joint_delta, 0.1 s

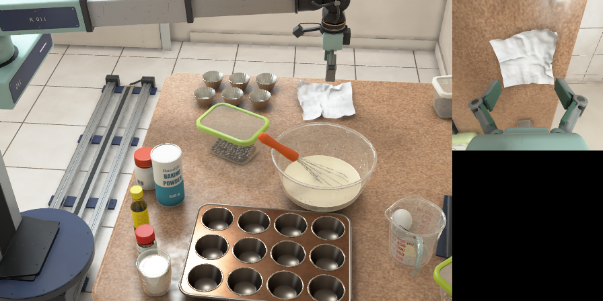R joints -4 93 249 249 1 -93 2, 1004 66 1009, 0 1 -100, -3 100 1, 96. Torso joints 690. Base. Camera 933 -1505 1988, -11 77 -63, 99 12 -3

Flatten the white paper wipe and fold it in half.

R500495500500500504498490 B500500500
